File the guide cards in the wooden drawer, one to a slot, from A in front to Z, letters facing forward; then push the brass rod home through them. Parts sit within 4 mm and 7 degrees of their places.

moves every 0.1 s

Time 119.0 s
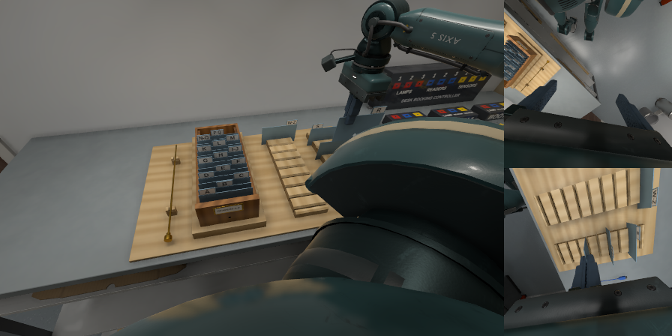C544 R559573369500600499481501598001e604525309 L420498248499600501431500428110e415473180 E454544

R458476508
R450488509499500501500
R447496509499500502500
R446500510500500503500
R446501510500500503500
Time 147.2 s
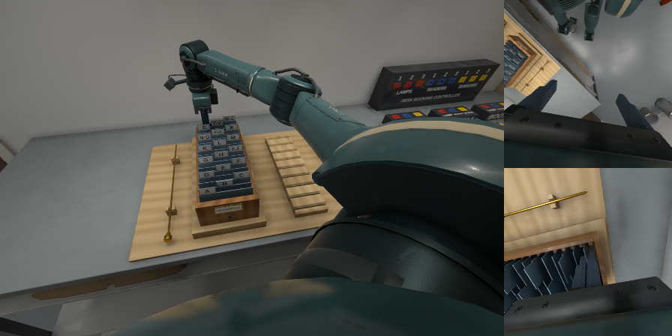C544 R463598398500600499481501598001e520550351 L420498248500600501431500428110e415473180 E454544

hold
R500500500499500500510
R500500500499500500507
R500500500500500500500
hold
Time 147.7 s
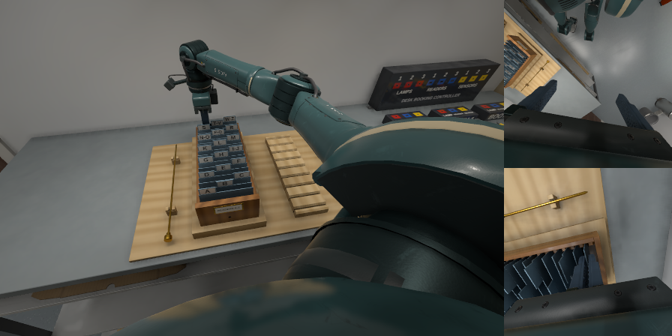C544 R463599398500600499481501598005e520550351 L420498248500600501431500428110e415473180 E454544

R500490500
R500472500
R503460497500496500500
R510458491500490500500
R520465484500485500500
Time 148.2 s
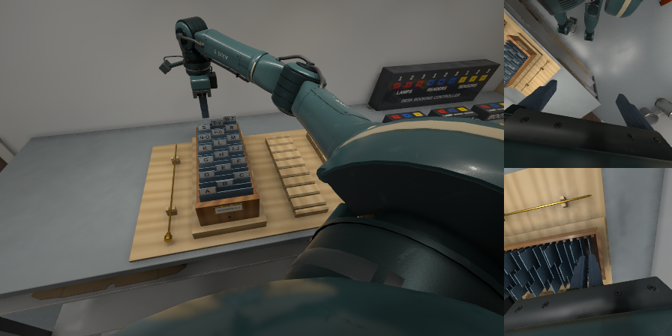C544 R465584397500600499474501597005e523544352 L420498248500600501431500428110e415473180 E454544

R529475476500483500500
R534484471500482500500e548497502
R536488469500481500500e549495499
R536490469500481500500e549494495
R536491468499481500500
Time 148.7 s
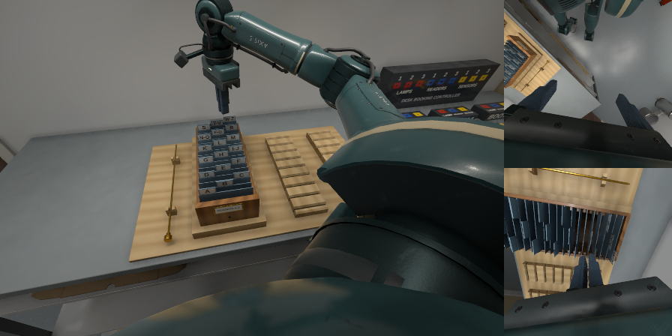C544 R482575382500600500443500582005e548542352 L420498248500600501431500428110e415473180 E454544

R536492468499481500500
R536492468499481500500
R536491469500481499500
R537491469500481499500
R536491469499481500500
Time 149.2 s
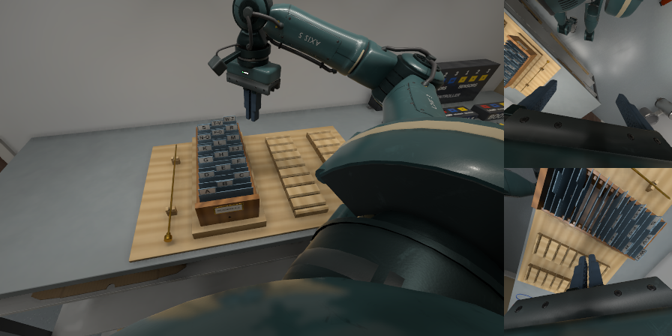C544 R502570365500600501418500558005e570540345 L420498248500600501431500428110e415473180 E454544

R536491468499481500500
R535492469500482500500
R533492471500483500500
R524494479499488499500
R511497491499494499500
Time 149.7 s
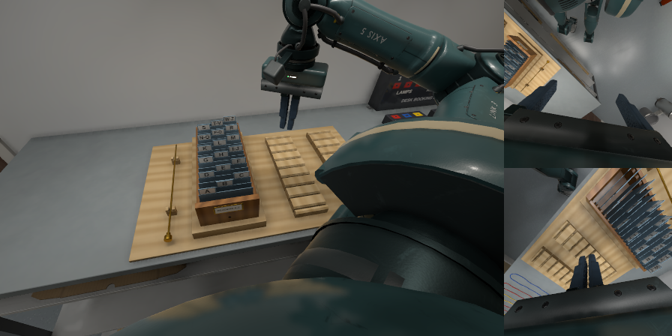C544 R519565350500600501405500530005e588536333 L420498248500600501431500428110e415473181 E454544

hold
hold
hold
B498501497
B492504488
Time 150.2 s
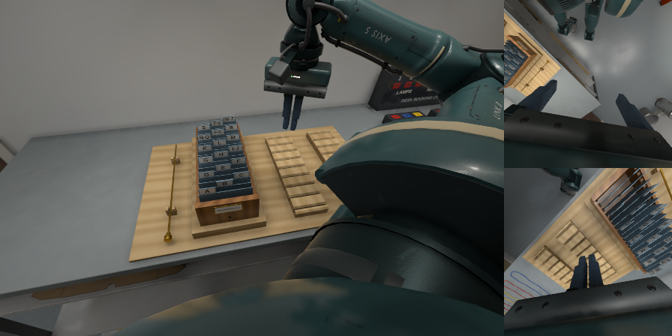C544 R520565350500600500404500529005e588536332 L420498248500600500431500428110e415473180 E454544

B484508474
B476512461
B470516450
B464520440
R500500499 B460523432
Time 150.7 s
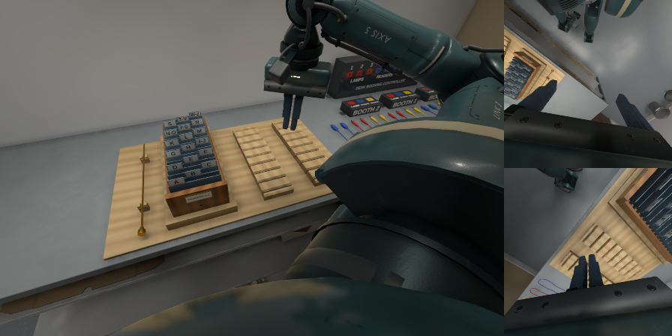C544 R520565350500600500404500529005e588536332 L420498248500600500431500428110e415473180 E454544

B457524427
B456525425
B456525426
B457524428
B461522433
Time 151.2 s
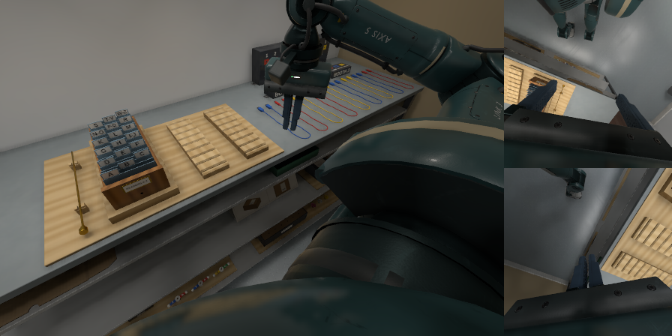C544 R520565350500600500404500529005e588536332 L420498248499600500431500428110e415473180 E454544

B466520441
B471516451
B478512463
B485507476
B493503489
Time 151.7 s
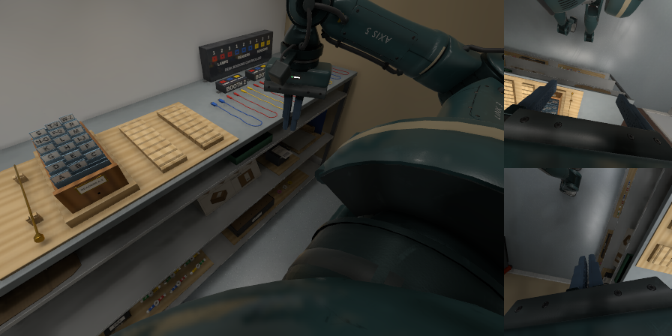C544 R520565350500600500404500529005e588536332 L420498248499600501431500428110e415473181 E454544

hold
hold
hold
hold
E501500
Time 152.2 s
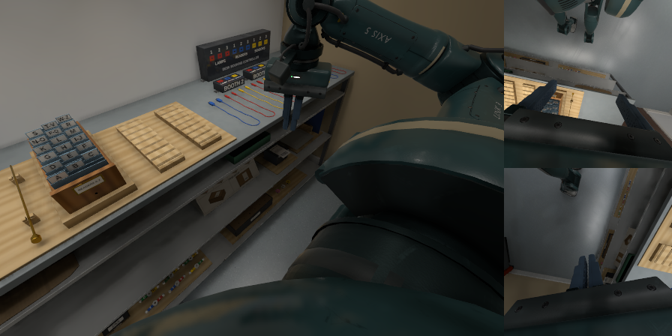C544 R520565350500600500404500529005e588536332 L420498248500600501431500428110e415473180 E454544

E514498
E540495
E574491
E605488
E623486
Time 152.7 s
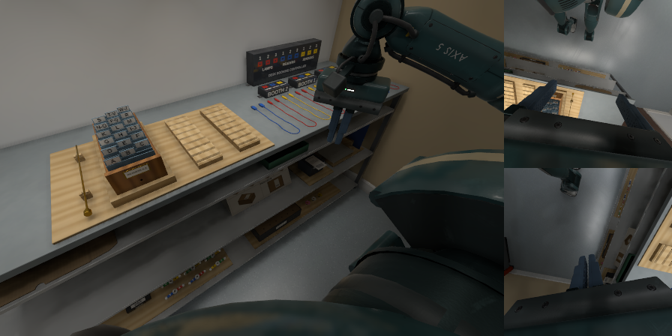C542 R549566340500600500415500552005e611536306 L427498268500600501415500448110e405474203 E468543

E625486
E609488
E579491
hold
hold
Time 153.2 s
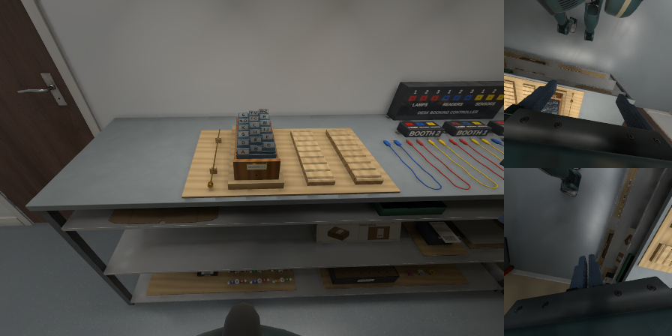C539 R598567299500600500453500588005e634537238 L456499298500600501400500499110e405475254 E499539

hold
hold
hold
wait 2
R487502513502495501495 L501514512502500499460e493508513
R473505526505490502500 L503528525505500498460e490513519
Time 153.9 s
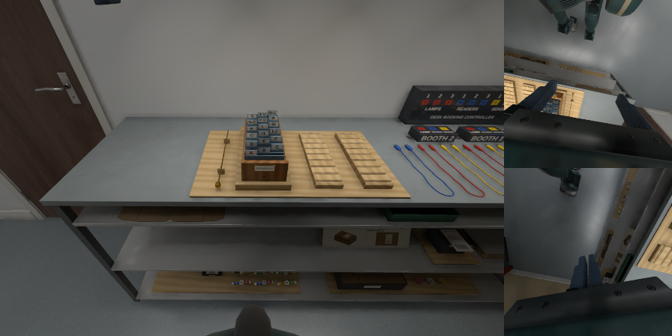C538 R598568299500600501452499588002e634538238 L458502301501600502400500501105e404477259 E500539

R465507535506487502500 L503537535506499498460e492513517
R462507537506486502500 L504540537507499498460e494511515
R461506538506486503500 L505541536507499498460e495511516
R461507539507486503500 L504541537507499498460e496511516
R461507539507486503500 L504541538508500497460e497512516
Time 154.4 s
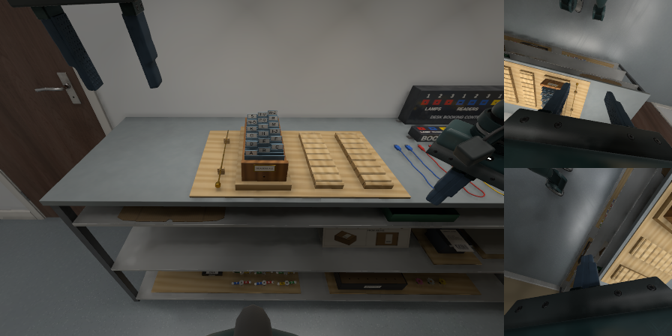C538 R577571319494599511432487572000e630543261 L461523321504599514400504499060e401483267 E500539

R461506538507485503500 L504540537508500497462e498512517
R460506538507485503500 L504540536507499498500e500512518
R460507538507486502500 L504541537507499498500e502512519
R461507538507486502500 L504541537508500497500e503513519
R461506538508485503500 L504540537508500497500e504513520
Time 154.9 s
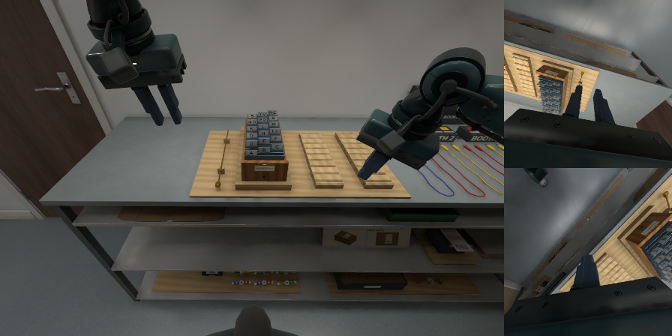C538 R556575339485597520416477549000e618547282 L463545341509596527400509499022e401490277 E500539

R461506537507486503500 L504540537508499498500
R461506538507486503500 L505541537508499498500e505521524
R461507539507485503500 L505541537507499497500e503526525
R461508539508485503500 L504540538507499497500
R462509538508486503500 L504539537508500498500e507527523
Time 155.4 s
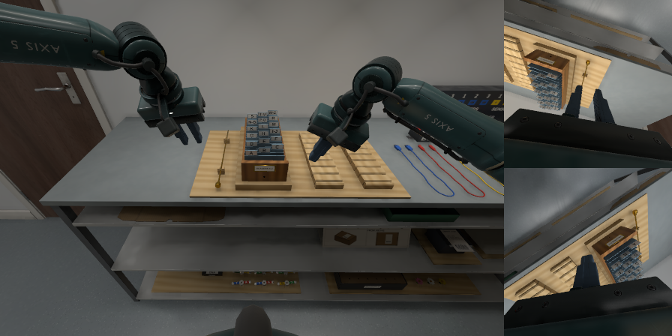C538 R534579360473593526408467521000e602551296 L465567361512591539401514499022e405501290 E500539

R463512538507487502500 L505540537508500498500e507532523
R465515538506489502500 L505540537508499497500
R468517537505492502500 L505540537508499497500
R477519530503496501500 L505540537508499498500e514532520
R486518521501499500500 L506540537507499498500e514538519
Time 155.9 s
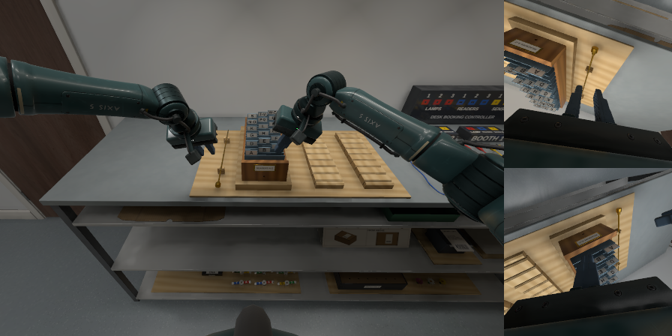C538 R516587379465589529407463501000e583554306 L468589381516584552402518500022e410517302 E500539

R495511511 L506541536505499498500
L505540534504500499500
L505532527
R501500500 L504523519
L502511510
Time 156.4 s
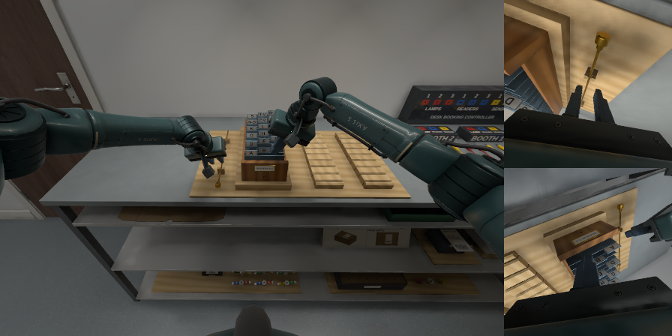C538 R515590381465589529407464501000e580554307 L471608396517581556402520501022e421535309 E500539

L501503504
hold
hold
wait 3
R499500501 L500499501
hold
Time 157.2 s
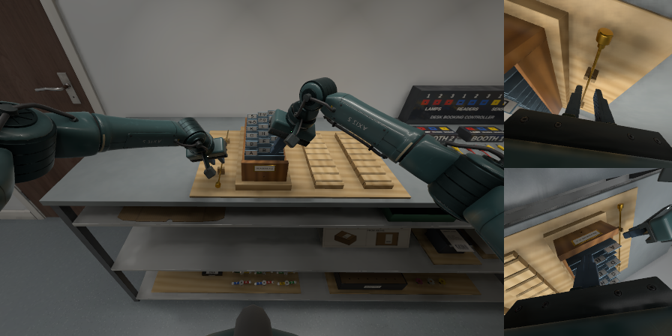C538 R515590382465589529407464501000e580554307 L471608398517581556402520501022e422536310 E500539

hold
hold
R499505501 L503509508501499499500
R499511501 L505517516501499498500
R498515501500500499500 L506522517
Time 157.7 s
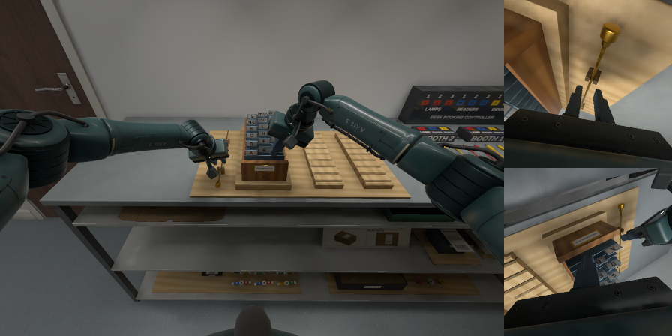C538 R514592382465589529407464501000e580555307 L472612401518580557402521500022e425541311 E500539

R499515501 L504519515500500500478
R499514501 L503512509
R500513500 L501505504
R500510500
hold
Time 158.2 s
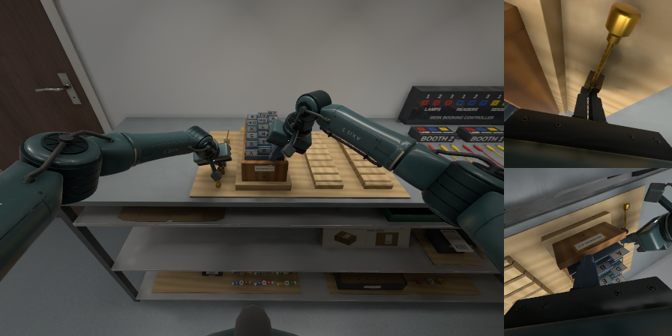C538 R514596383466589530407464501000e579557307 L473618406517580557402521500004e432548312 E500539

hold
L501499500
L501484497
L502470492
L503473475
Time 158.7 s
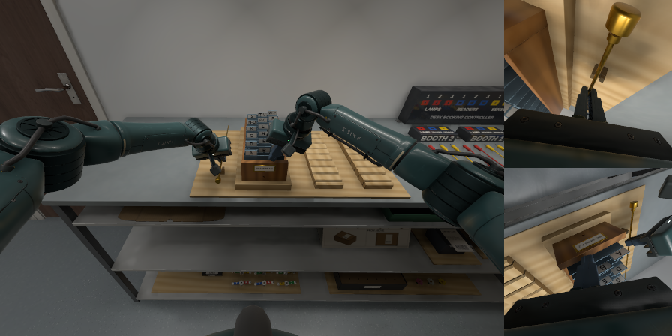C538 R514596383466589530407464501000e579557307 L474609402517580557402521500004e428542312 E500539

L502488457
L503498447e466475488
L504502446e469487488
L505502446e474492489
L505501445e477492489
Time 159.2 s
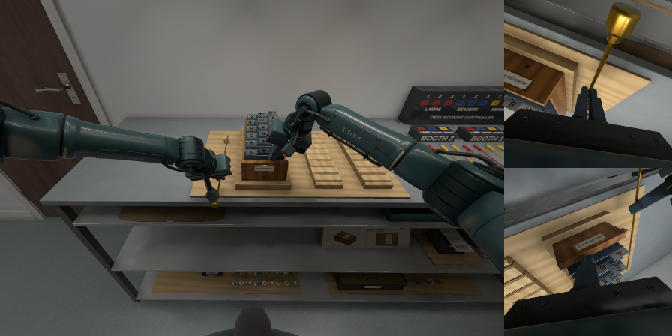C538 R514596383466589530407464501000e579557307 L476608374517580558402521500004e412530306 E500539

L505502444499500499500e480496490
L504502445e482499491
L505502446499500499500e484502492
L505502445499500499500e489504494
L505503446499500499500e492506496
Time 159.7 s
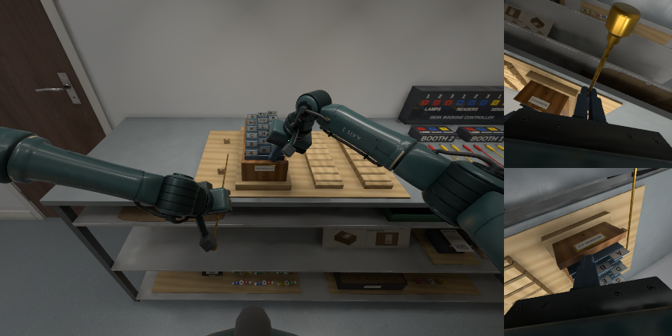C538 R514596383466589530407464501000e579557307 L479608343519580557403523500004e403530302 E500539

L505502445499500498500e494509497
L508502446e502509502
L513502448
L524504455499500499500
L536505463499501498500
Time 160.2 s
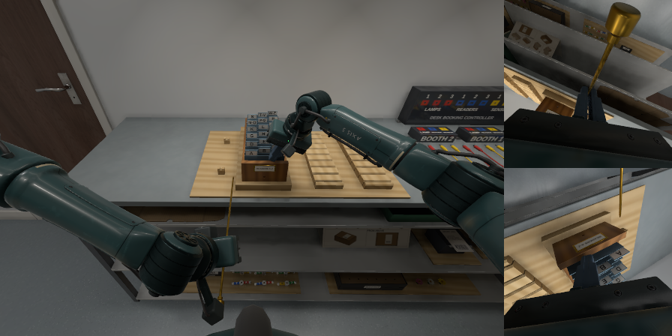C538 R514596383466589530407464501000e579557307 L487610316521580557403526500004e407536305 E500539

L546505477e554516522
L551505490e562508519
L545505500500500499500e551503511
L534503504
L518502504
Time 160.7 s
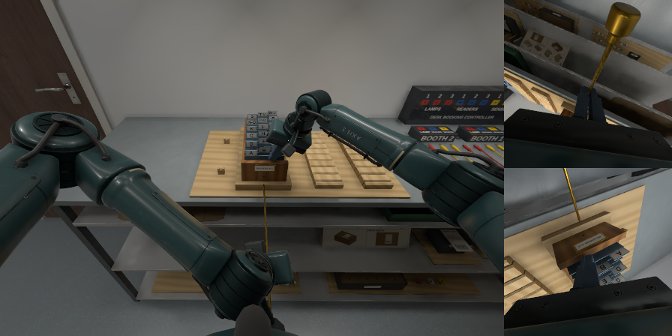C538 R514596383466589530407464501000e579557307 L509611312522579556404527500004e434541313 E500539

L506500502
hold
hold
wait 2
L500501502
L500502502
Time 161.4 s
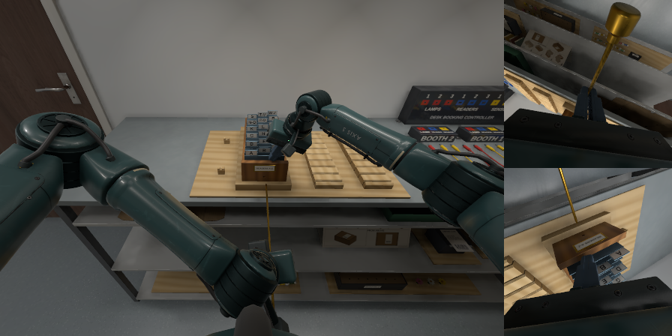C538 R514596383466589530407464501000e579557307 L510612312523579556404527501004e435541313 E500539

L500502502
hold
hold
L497499507
L495498513
L496498515
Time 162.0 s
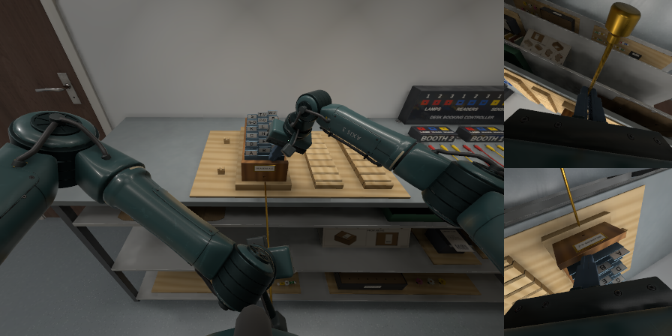C538 R514596383466589530407464501000e579557307 L509611315523579556404527501004e433540313 E500539

L498499515
L500500516
L500501516
L500501516
L499500518
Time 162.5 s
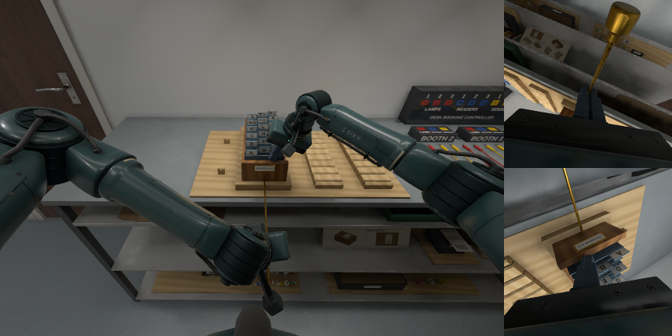C538 R514596383466589530407464501000e579557308 L509611322523580556404527501003e430539312 E500539

L499500516
hold
hold
hold
L500499519
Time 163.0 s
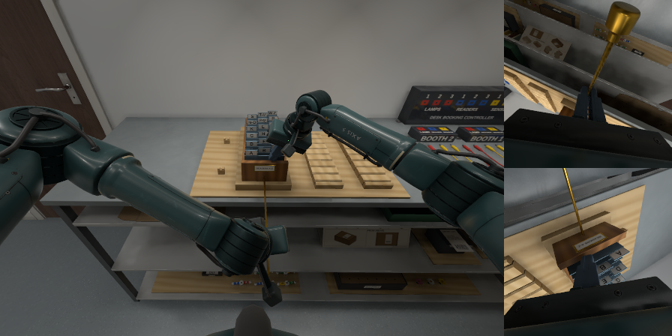C538 R514596383466589530407464501000e579557308 L509611324523580555404527501004e429539312 E500539

L501497533500499501500
L501498541
L500500541
L500501542
L500501542
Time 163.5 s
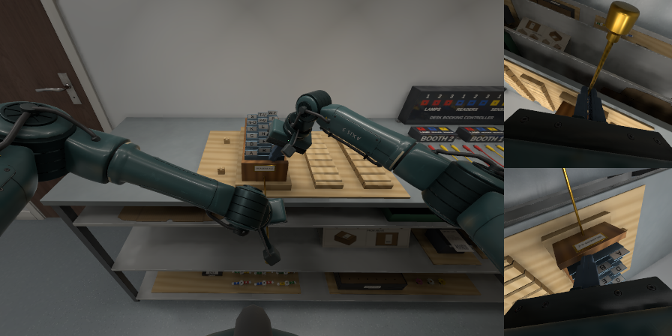C538 R514596383466589530407464501000e579557308 L509611342522581554404526500004e428537312 E500539

L501501542
L501501542
L501501542
L501502541
L501502541
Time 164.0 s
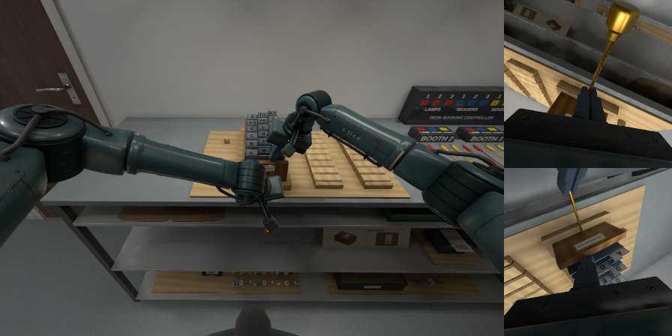C538 R514596383466589530407464501000e579557308 L510611360522581555404526500004e431538313 E500539

R499510500 L502501541
L501501537
L501501532
L501501521
hold
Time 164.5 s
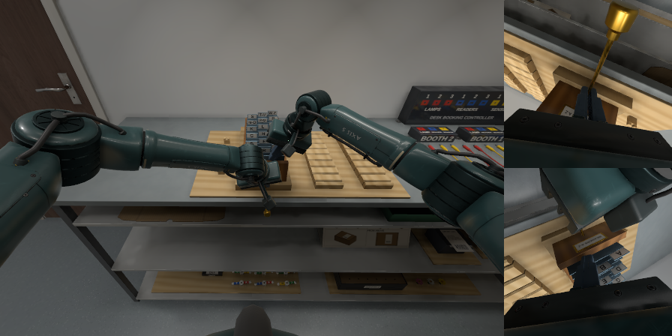C538 R514596383466589530407464501000e579557308 L510611373522581555403526500004e435540313 E500539

L502501506
hold
L502501505501501499526
hold
hold
L500501501
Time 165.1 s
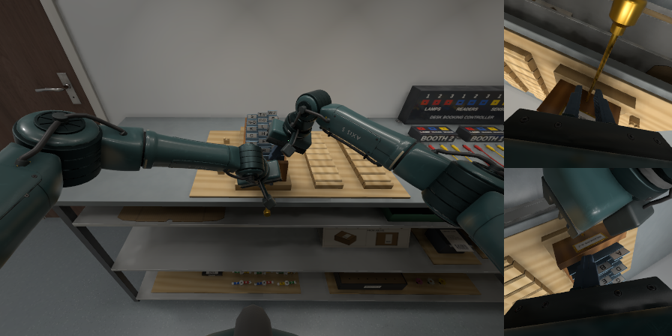C538 R514596383466589530407464501000e579557307 L510611374523580556404527500028e435540313 E500539

hold
hold
L500501498
L500501485e495493499
L499501470
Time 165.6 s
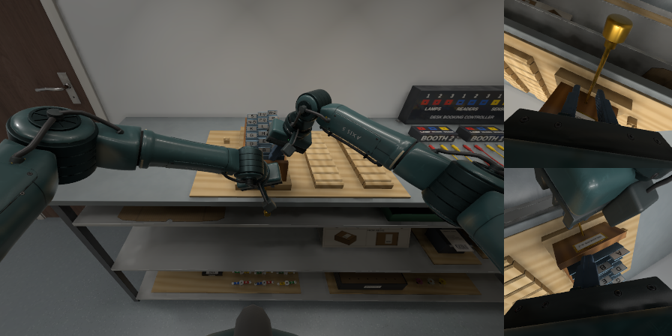C538 R514596383466589530407464501000e579557307 L510611369523580556404527501030e434539313 E500539

L500501458
L499501453
L500501451
L500501452
L500501458
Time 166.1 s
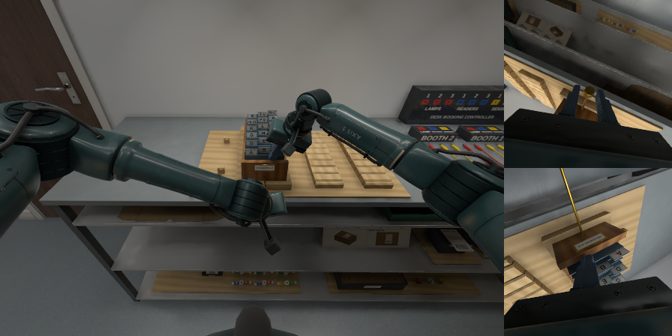C538 R514596383466589530407464501000e579557307 L510611343523580556404527501030e429537312 E500539

L499502468
L500502483
L500501495
hold
L500501501499500500470
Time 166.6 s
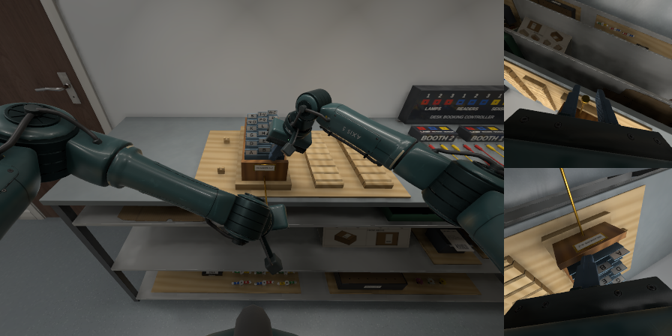C538 R514596383466589530407464501000e579557307 L510611336523580556404527501030e429537312 E500539

hold
hold
hold
hold
hold
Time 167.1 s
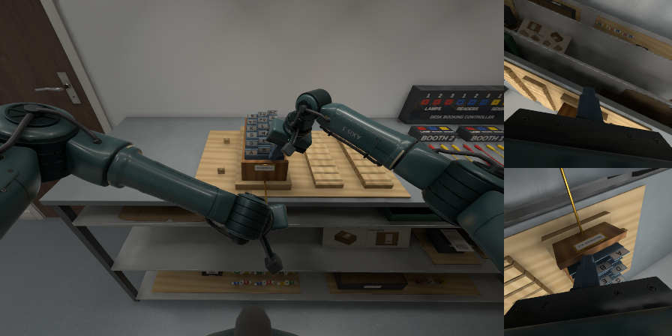C538 R514596383466589530407464501000e579557307 L510611336523580555404527500000e429537312 E500539

L500501503
L500500514
L500500526
L500499532
L499498538
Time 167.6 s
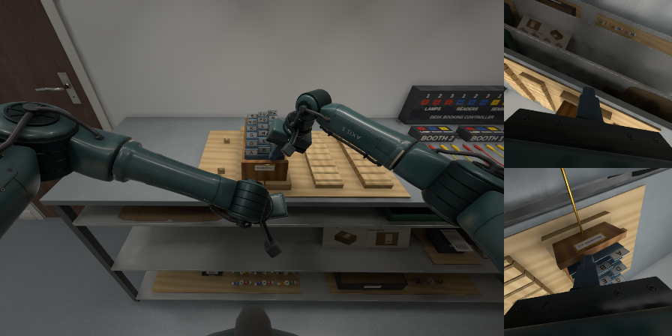C538 R514596383466589530407464501000e579557308 L510611345523581554404527501000e429537312 E500539

L499499542
L499500542e507497501
L499500537e507497501
L498499531e506500501
L498500521e502501500
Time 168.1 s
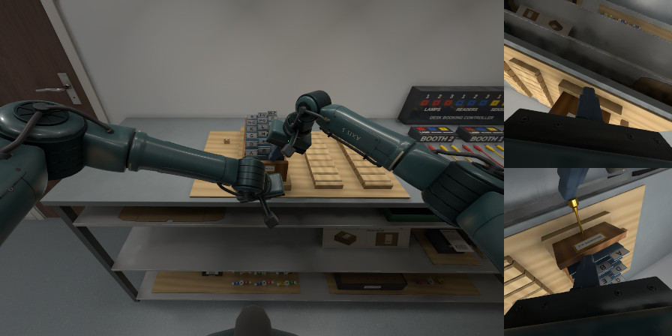C538 R514596383466589530407464501000e579557308 L510611361523581554404527501000e432537313 E500539

Le500502500
hold
hold
hold
L498501507
L498501509
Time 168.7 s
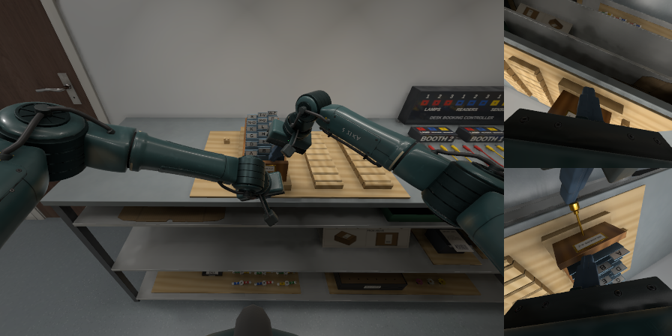C538 R514596383466589530407464501000e579557308 L510611361523581554404527501000e432537313 E500539

L498501511
L499501512
L499501512
L499500512
L499500512
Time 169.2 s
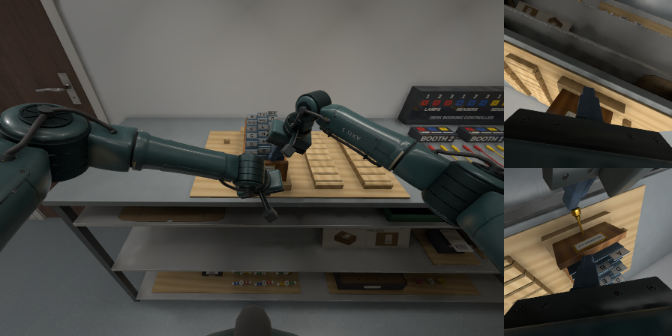C538 R514596383466589530407464501000e579557308 L510611364523581554404527501000e432538313 E500539

L499500512
L498500512
L498500512
L498500512
L499500512
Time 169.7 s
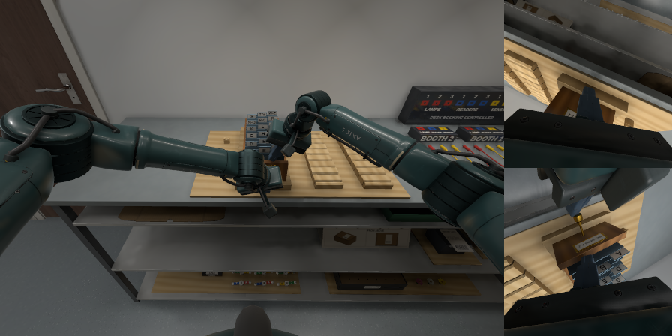C538 R514596383466589530407464501000e579557308 L510611367523581554404527501000e433538313 E500539

L499501512
L499501512
L498500513
L498500512
L498500512
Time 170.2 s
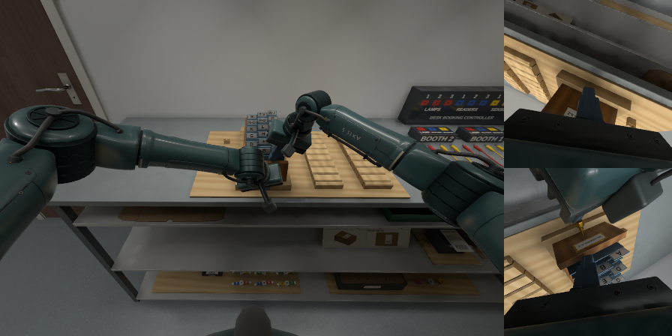C538 R514596383466589530407464501000e579557308 L510611370523581554404527501000e434539313 E500539

L499500512
L499500512
L499501511
L499501510
L499500510
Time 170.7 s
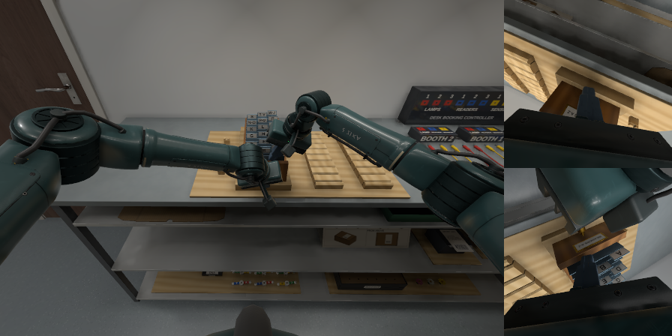C538 R514596383466589530407464501000e579557308 L510611372523581554404527501000e435539313 E500539

L499500510
L498500510
L498501510
L498500511
R500502502500500500500 L499500502501499500500
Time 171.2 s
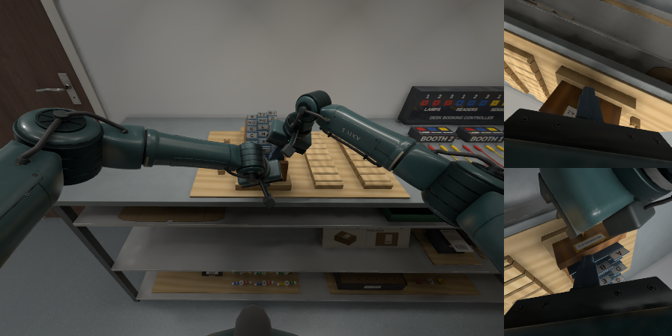C538 R514596383466589531407464501000e579557308 L511611373523581554404527501000e436540313 E500539

hold
hold
hold
hold
hold
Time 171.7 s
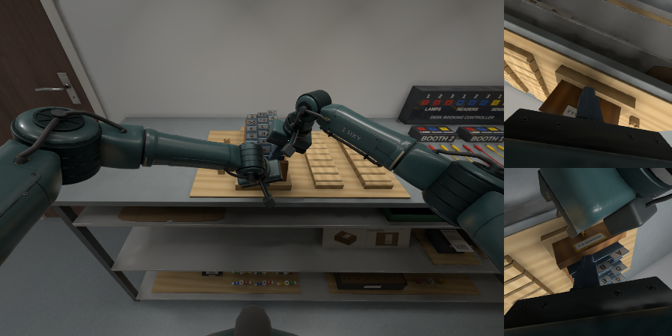C538 R514596383466589531407464501000e579557307 L510611373523581554404527500000e435539313 E500539

R501487497 L497498486501500500500
R504473493500500500540 L493494471501500500540
R511465484500500500540 L481488467501500500540
R518467476500500500540 L468482473500500501540
R519476477500500500540 L460480481499500501536
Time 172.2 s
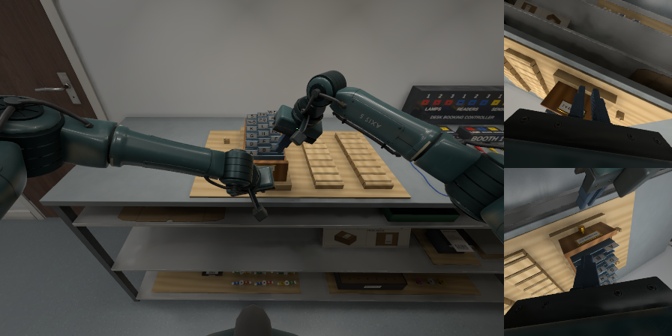C538 R519584376466589531407464501000e587552305 L502606361523580556404527501017e424534310 E500539

R515484483500500500540 L457480486
R508492490499500500540 L455480488
R502497496499500500532 L456480489
R500500500 L463484491e467487479
L473488494e476490483
